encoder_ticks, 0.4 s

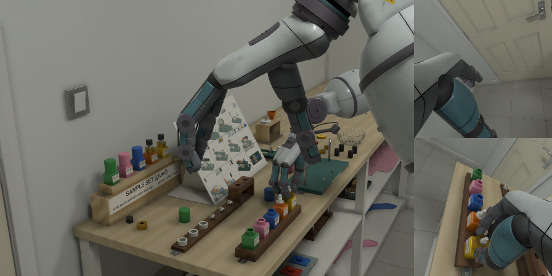R joints 84 98 -67 120 103 -43 -25, 540 -462 84, -1 -1 -100, 76 65 -1, 22, tips 21 38 153, 34 81 154, 9 79 154. L joints 117 55 -35 99 70 -112 29, 699 398 518, 0 0 -100, -100 0 0, 119, tips 21 14 152, 30 -130 154, 6 -130 154. Torso joints 397. Base. Camera 731 994 733, 4 -95 -31, -100 -3 -3
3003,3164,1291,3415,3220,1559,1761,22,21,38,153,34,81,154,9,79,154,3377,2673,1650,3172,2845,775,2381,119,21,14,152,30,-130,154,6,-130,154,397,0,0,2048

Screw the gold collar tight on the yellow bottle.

2969,3195,1302,3509,2862,1597,2323,7,24,60,146,32,70,151,8,69,150,3377,2673,1649,3172,2844,775,2381,119,21,14,152,30,-130,154,6,-130,154,397,0,0,2048
